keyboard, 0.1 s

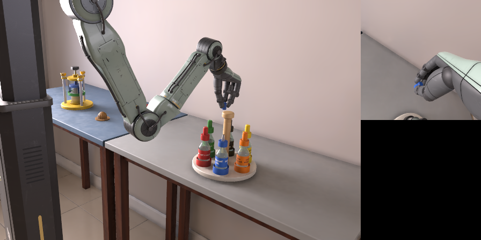R 185 367 1305, 4 100 5, 70 -6 71, 4, tips 20 43 148, 31 66 149, 8 67 149, -13 52 67. Base. Camera 561, 1 32 95, 100 -4 0

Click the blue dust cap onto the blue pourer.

> d11 r6 s25 e1 x4
